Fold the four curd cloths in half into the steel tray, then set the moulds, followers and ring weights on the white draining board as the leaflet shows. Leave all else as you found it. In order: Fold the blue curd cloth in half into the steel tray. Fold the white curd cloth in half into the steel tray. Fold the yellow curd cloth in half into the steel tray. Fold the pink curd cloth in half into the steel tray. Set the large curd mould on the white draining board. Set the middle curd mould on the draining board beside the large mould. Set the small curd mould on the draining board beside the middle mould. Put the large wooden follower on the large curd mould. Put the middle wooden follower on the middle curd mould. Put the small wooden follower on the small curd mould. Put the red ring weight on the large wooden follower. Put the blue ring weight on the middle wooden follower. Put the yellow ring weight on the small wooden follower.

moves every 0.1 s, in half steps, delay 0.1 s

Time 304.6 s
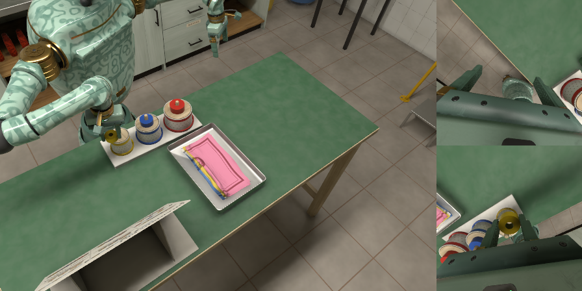C554 R422739425500600500404500472041e360697388 L515736546516599495467500406110e488705614

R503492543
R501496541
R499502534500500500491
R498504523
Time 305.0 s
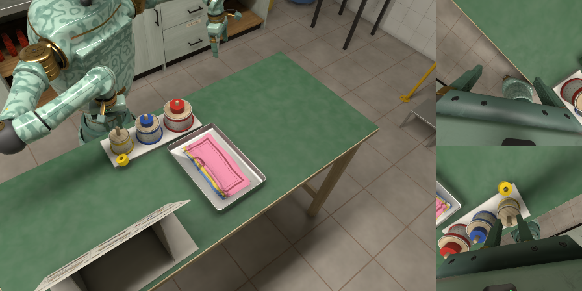C554 R423737434500600500404500472031e367696388 L515736546516599495467500406110e488705614

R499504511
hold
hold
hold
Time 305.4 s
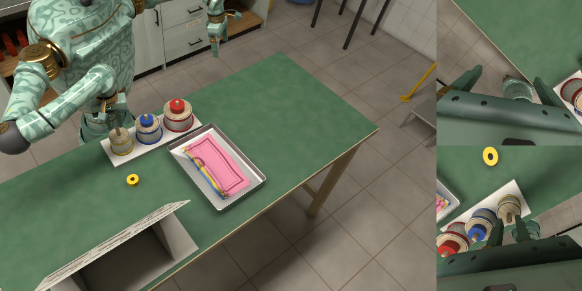C554 R423738436500600500404500472026e370697388 L515736546516599495467500406110e488705614

R502500491
R507500481500500500506
R511502472
R511504466500500500510
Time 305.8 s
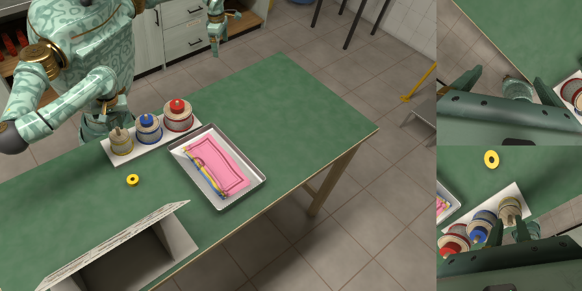C554 R424738433500600500404500472032e369697388 L515736546516599495467500406110e488705614

R514508461
R517510458500500500506
R519514455
R522520450498500501506
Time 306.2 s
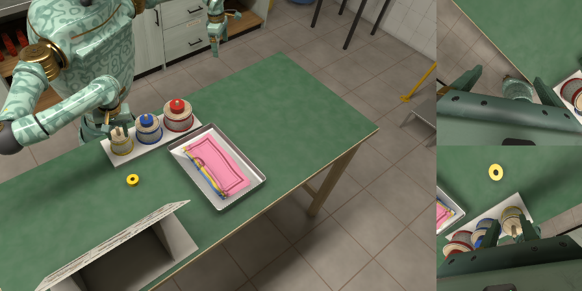C554 R428741423500600500404500472043e365697388 L515736546516599495467500406110e488705615

R523526450
R523532450500500500506
R522538452
R521540457499500498505
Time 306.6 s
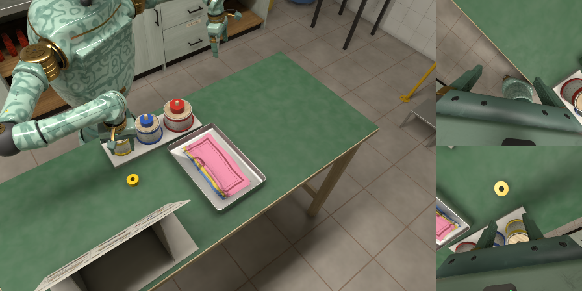C554 R433747413499600501404500472055e365699388 L515736546516599495467500406110e488705615

R518542462
R514542469
R510542476
R509542479
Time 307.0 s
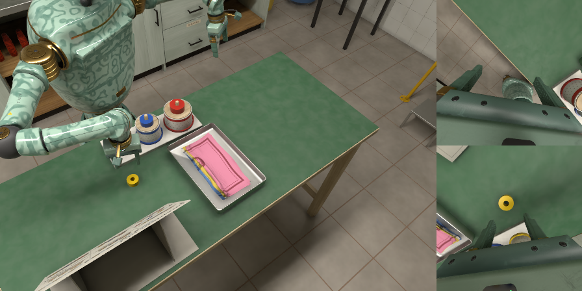C554 R436756406500600500404500472060e366703388 L515736546516599495467500406110e488705615

R506540484
R505536488
R504530493
R502524493
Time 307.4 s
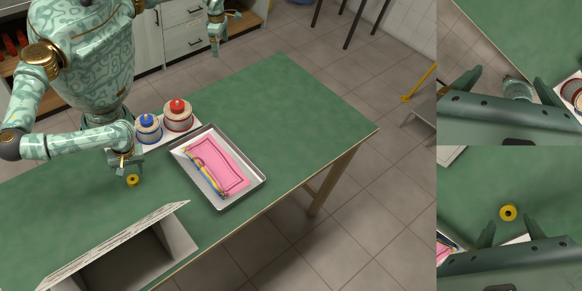C554 R437764403500600500404500472060e366705388 L515736546516599495467500406110e488705614

R499514498
R500504500
hold
hold
hold
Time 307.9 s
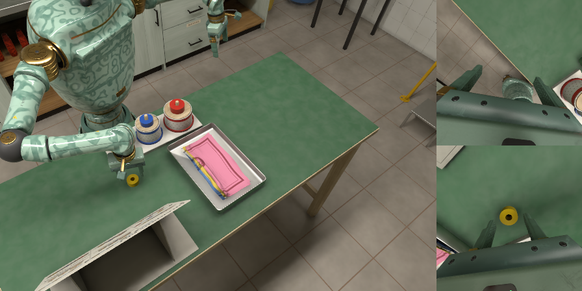C554 R438766402500600500404500472060e367706388 L515736546516599495467500406110e488705614

hold
R498502501500500500497
R498508501
R500514500
R500518500500500500497
R500520500
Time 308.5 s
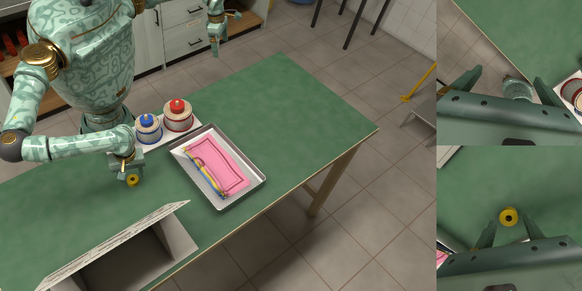C554 R438768402500600500404500472057e367707388 L515736546516599495467500406110e488705614

R500520500
R500520500
R500518500500498500496
R500514500
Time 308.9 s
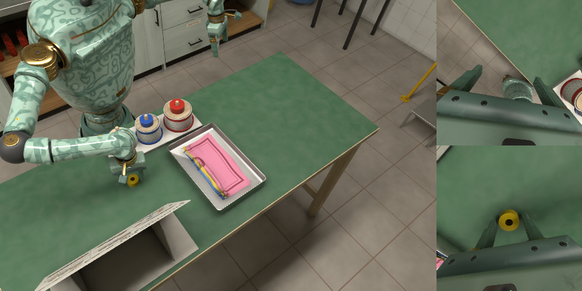C554 R438772402500600500404500472054e367709388 L515736546516599495467500406110e488705614

R499512502
hold
hold
hold
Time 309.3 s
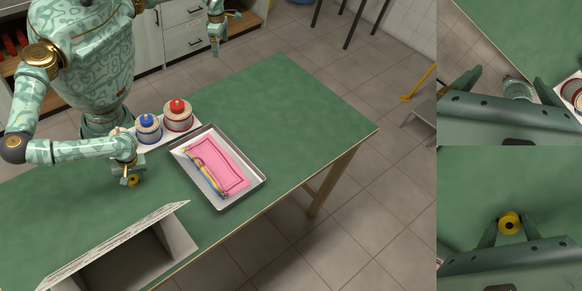C554 R438775403500600500404500471050e367710389 L515736546516599495467500406110e488705614

hold
R499500498498500501492
hold
R500498500500500500500
hold
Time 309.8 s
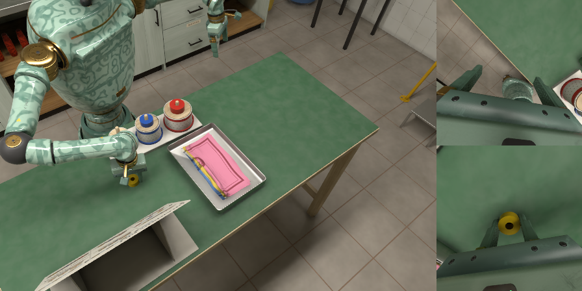C554 R438775402500600500404500471042e368710389 L515736546516599495467500406110e488705614

hold
R498500501500500500488
hold
R498500501500500500490
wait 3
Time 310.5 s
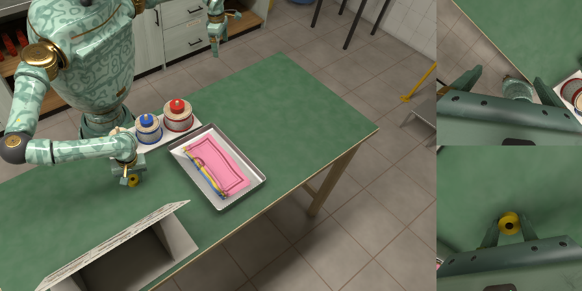C554 R438775402500600500404500471041e367710389 L515736546516599495467500406110e488705615

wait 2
R499496502
R499490502
R499484502
R499480502
R499480502500502500500
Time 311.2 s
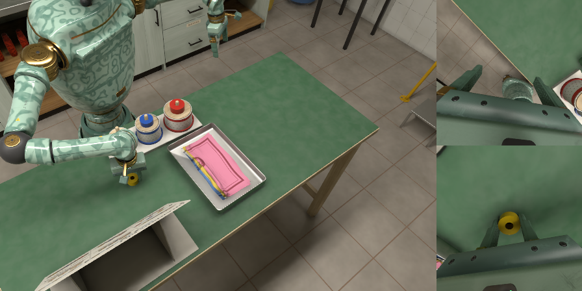C554 R438772403500600500404500471041e367709388 L515736546516599495467500406110e488705614

R499478502
R499482502
R499486502
R499492502
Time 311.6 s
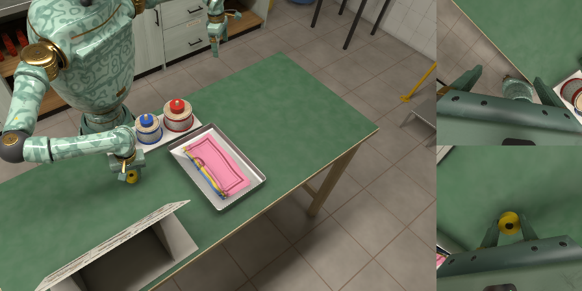C554 R438769403500600500404500472041e367708388 L515736546516599495467500406110e488705614

hold
hold
R501490502
R499484504
R499478504
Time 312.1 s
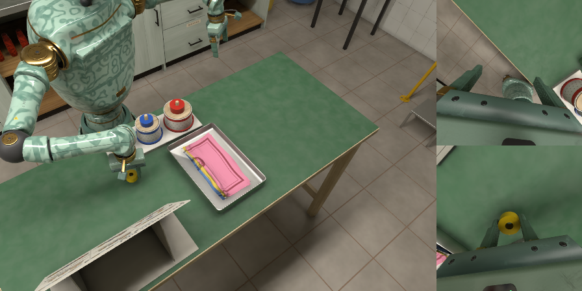C554 R438768403500600500404500472041e367707388 L515736545516599495467500406110e488705614

R497476505
R498474507
R496472509
R496468509
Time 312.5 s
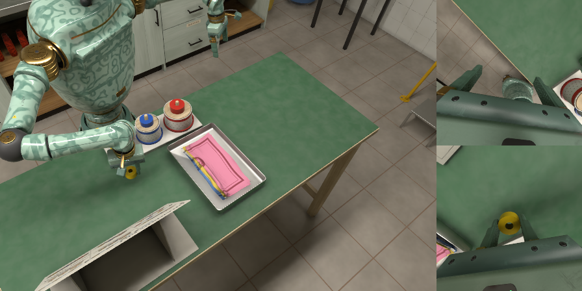C554 R437764404500600500404500472041e367706388 L515736546516599495467500406110e488705614

R495466512
R494464514
R492464517
R493462519
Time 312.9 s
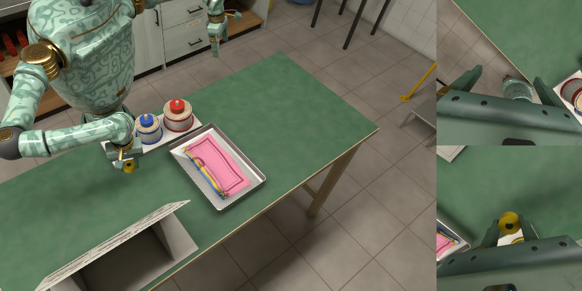C554 R436757407500600500404500472041e366703388 L515736546516599495467500406110e488705614

R491460521
R490458524
R487460527
R488462530
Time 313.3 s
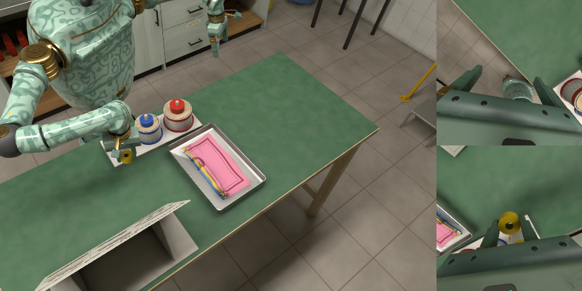C554 R434748412500600500404500472041e366699388 L515736546516599495467500406110e488705614

R486466533
R486472533
R484478533
R483482536
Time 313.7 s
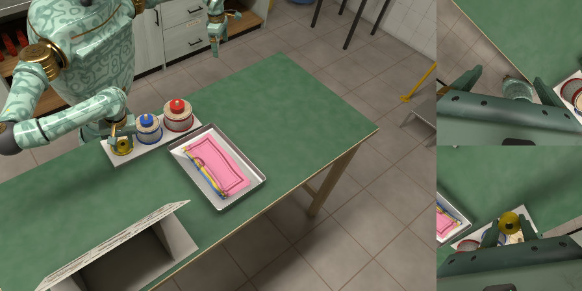C554 R431742419500600500404500472041e367697388 L515736546516599495467500406110e488705614

R482486540
R482488540
R482490538
R483492536
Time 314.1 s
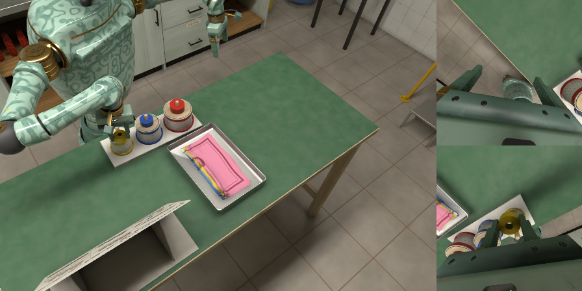C554 R428739427500600499404500472041e368697388 L515736546516599495467500406110e488705614

R484494533
R486496531
R487500527
R490504524
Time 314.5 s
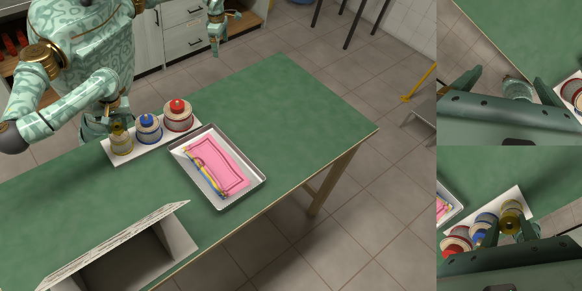C554 R425738433500600499404500472041e370697388 L515736546516599495467500406110e488705614

R491506521
R491506519
R492504515
R496502507
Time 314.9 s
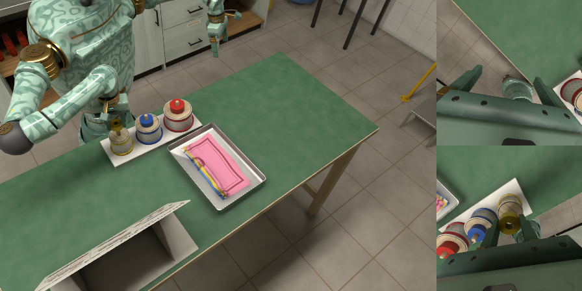C554 R423740437500600500404500472041e372698388 L515736546516599495467500406110e488705614

hold
hold
hold
R499500502502500499500
R499504502
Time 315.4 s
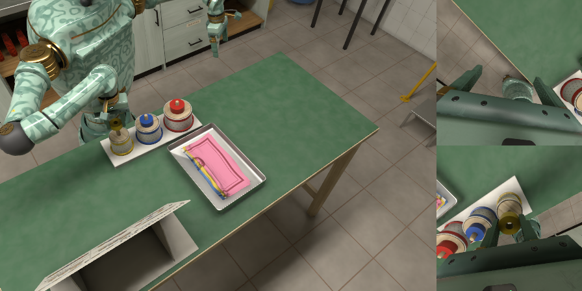C554 R423740438500600500404500472041e372698388 L515736546516599495467500406110e488705614

R499506502
R498506501
R498506501
R498506501
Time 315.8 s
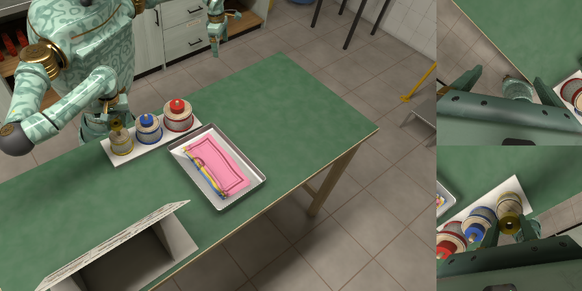C554 R423742438500600501404500472041e371699388 L515736546516599495467500406110e488705614

R500508500
R500508500
R500508500
R498508501
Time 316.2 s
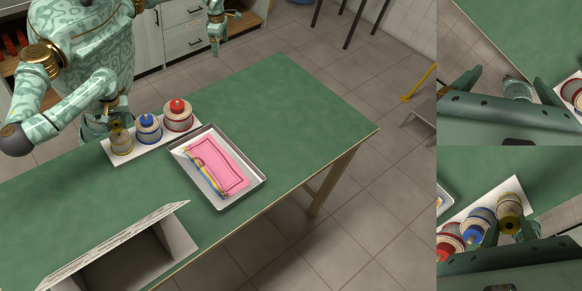C554 R423744438500600501404500472041e371700388 L515736546516599495467500406110e488705614

R498510501
R498510501
R498510501
R500510500
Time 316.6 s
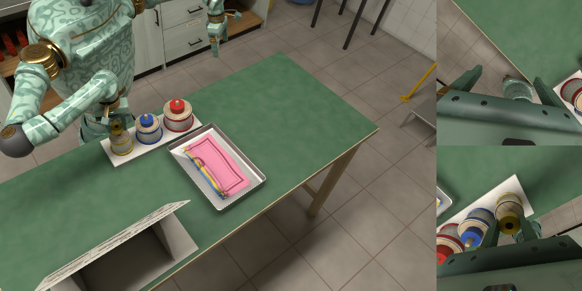C554 R423746438500600501404500472041e371701388 L515736546516599495467500406110e488705614

R500510500
R500508500
R498508501
R498510501
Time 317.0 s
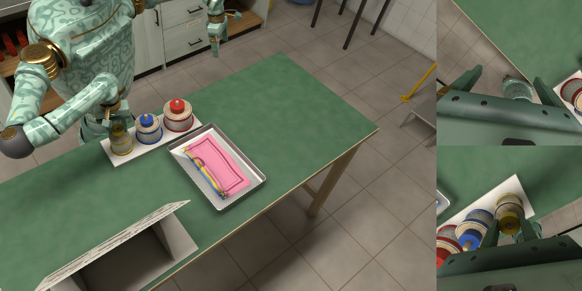C554 R423749438500600501404500472041e371702388 L515736546516599495467500406110e488705614

R499510502
R501508502
R500506500
R498506501
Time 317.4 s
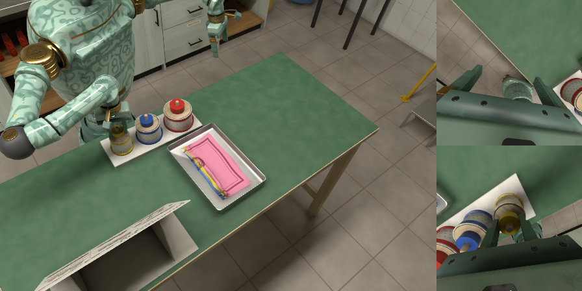C554 R423751438500600501404500472041e371703388 L515736546516599495467500406110e488705614

R498506501
R498504501
R498502501
R498502501
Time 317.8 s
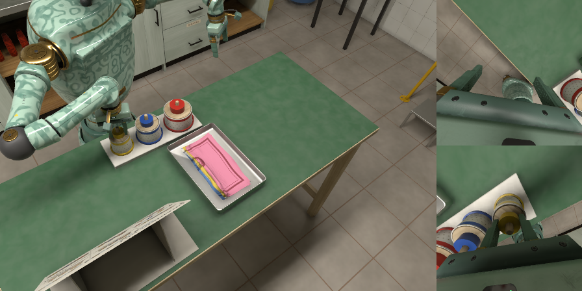C554 R423752438500600501404500472041e370704388 L515736546516599495467500406110e488705614

R500502500
R500498500
hold
hold
hold
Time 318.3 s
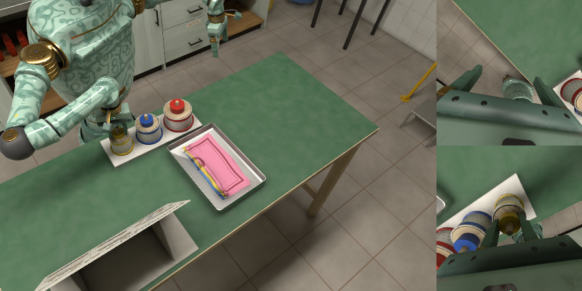C554 R423752438500600501404500472041e370704388 L515736546516599495467500406110e488705614

hold
hold
R498498501500500500513
R498500501
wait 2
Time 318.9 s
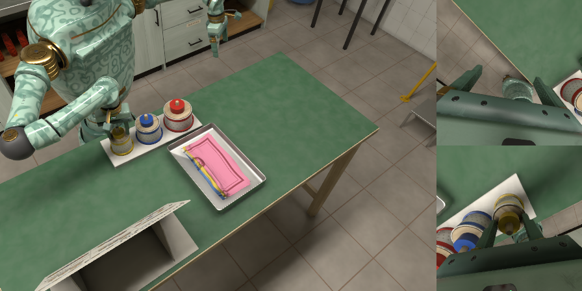C554 R423752438500600501404500472054e370704388 L515736546516599495467500406110e488705614

R500498500
R500490500
R501482502
R501476502
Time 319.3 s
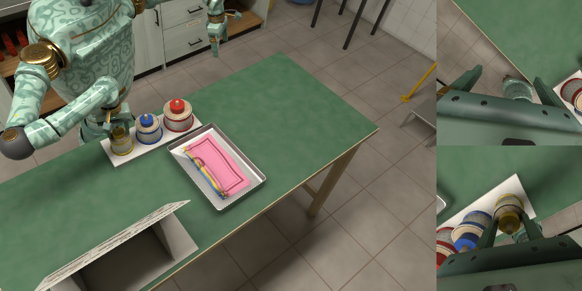C554 R423751438500600501404500472054e370704388 L515736546516599495467500406110e488705614

R500470500
R499464498
R499460498
R502458499
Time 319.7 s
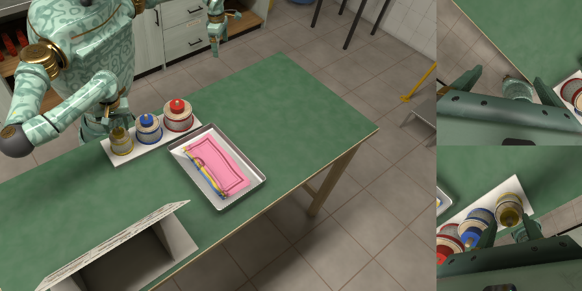C554 R423745438500600501404500472054e371701388 L515736546516599495467500406110e488705614

R502454499500498500511
R501452498
R501450496500500500519
R501450496
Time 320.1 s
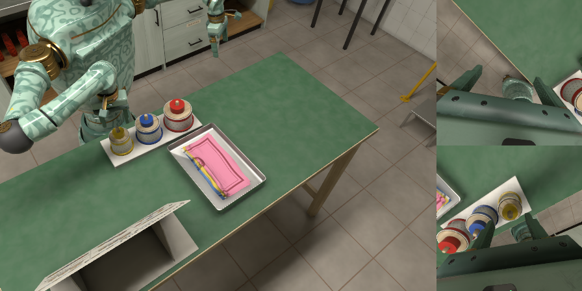C554 R423735438500600501404500471076e372696388 L515736546516599495467500406110e488705614

R501454496498500501511
R500456494
R500458494500500500511
R498464494
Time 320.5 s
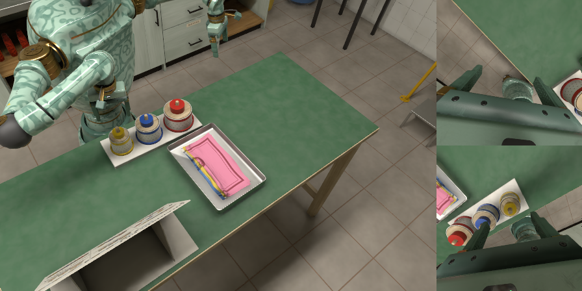C554 R423725436500600500404500471099e372690388 L515736546516599495467500406110e488705614

R500468494500500500511
R498474494
R499480496
R499488498
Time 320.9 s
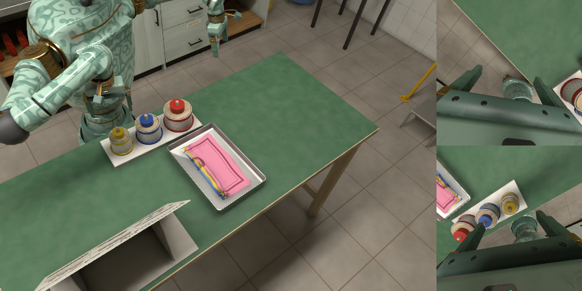C554 R423719435500600500404500471110e372687389 L515736546516599495467500406110e488705614

hold
hold
hold
hold
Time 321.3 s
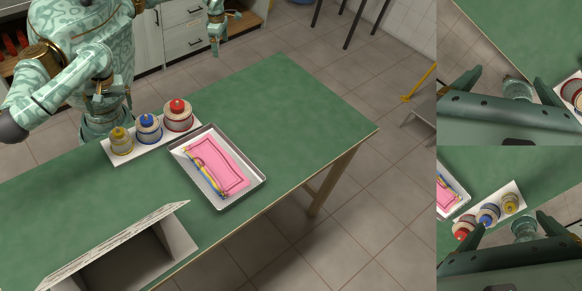C554 R423718435500600500404500471110e372686389 L515736546516599495467500406110e488705614

hold
hold
hold
hold
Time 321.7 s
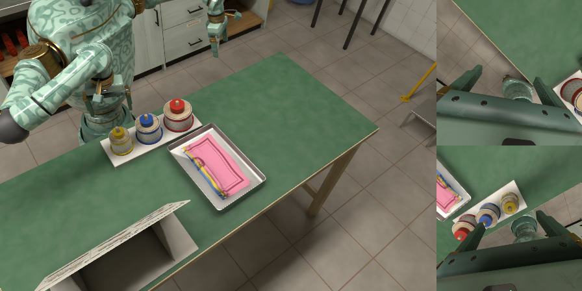C554 R423718435500600500404500471110e372686389 L515736546516599495467500406110e488705614

hold
hold
hold
hold
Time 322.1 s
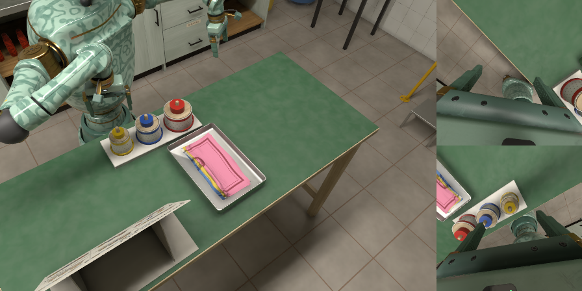C554 R423718435500600500404500471110e372686389 L515736546516599495467500406110e488705614

done
